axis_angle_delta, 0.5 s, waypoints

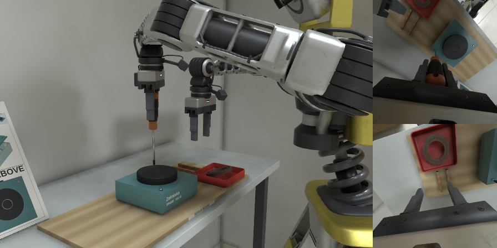R 308 -295 133, 0 -1 -100, 45 89 0, 60. L 427 -152 218, 0 0 -100, 1 100 0, 33. Base. Camera 220 721 368, 13 -97 -19, -99 -13 0

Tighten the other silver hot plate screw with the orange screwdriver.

right position: 0.0 0.1 -0.1
left position: -0.2 0.2 0.0; rotation: 0.00 0.00 1.00 64.4; gripper: 2.3
base: 0.1 0.0 0.0
